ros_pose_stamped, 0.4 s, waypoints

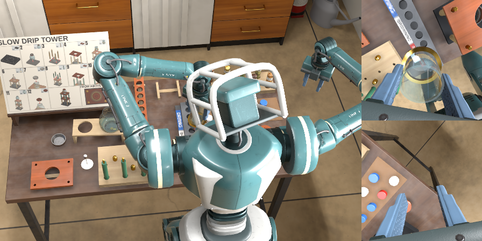R 438 -418 219, -1 0 -100, -58 -81 0, 44. L 316 46 275, -1 0 -100, -66 -75 0, 54. Base. Camera -739 278 1708, 58 -9 -81, -12 -99 3
right_pose: {position: {x: 0.4384, y: -0.4177, z: 0.2192}, orientation: {x: 0.953, y: -0.304, z: -0.003, w: 0.002}}
right_gripper: {position: 0.0440}
left_pose: {position: {x: 0.3155, y: 0.0465, z: 0.2745}, orientation: {x: 0.936, y: -0.351, z: -0.005, w: 0.000}}
left_gripper: {position: 0.0541}
base: {forward: 0.0000, left: 0.0000, turn_left: 0.000}

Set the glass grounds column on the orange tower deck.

right_pose: {position: {x: 0.4385, y: -0.4176, z: 0.2196}, orientation: {x: 0.953, y: -0.304, z: -0.003, w: 0.001}}
left_pose: {position: {x: 0.3238, y: -0.1159, z: 0.2586}, orientation: {x: 0.936, y: -0.351, z: -0.003, w: 0.002}}
left_gripper: {position: 0.0444}
